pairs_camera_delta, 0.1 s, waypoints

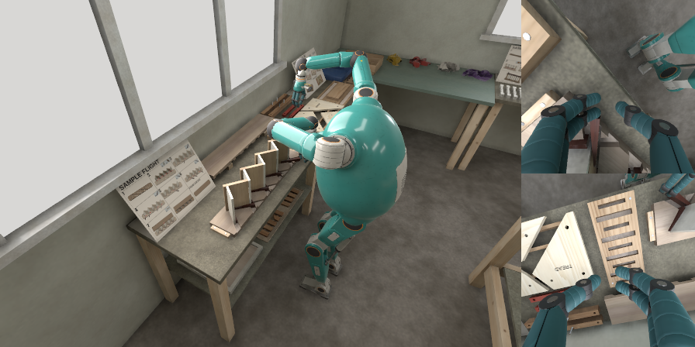R 231 -424 1752, 1 76 65, -67 49 -56, 20, tips 0 -19 145, 12 18 147, -12 18 146. L 252 -87 1674, -6 77 64, 28 63 -72, 20, tips 0 19 145, 12 -18 146, -12 -18 147. Base. Camera 1064, -1 -76 -65

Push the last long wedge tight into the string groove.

R: position x=+0 y=+0 z=+0 rotation rx=-0.1 ry=-0.1 rz=-0.1 grip=+1 thumb thumb_x=+0 thumb_y=+0 thumb_z=+0 index index_x=+0 index_y=+0 index_z=+0 middle middle_x=+0 middle_y=+0 middle_z=+0 | L: position x=-29 y=+6 z=-6 rotation rx=+0.6 ry=-0.9 rz=+0.5 thumb thumb_x=+0 thumb_y=+0 thumb_z=+0 index index_x=+0 index_y=-1 index_z=+0 middle middle_x=+0 middle_y=+1 middle_z=+0 | base forward=+0 left=+0 turn_left=+0.0
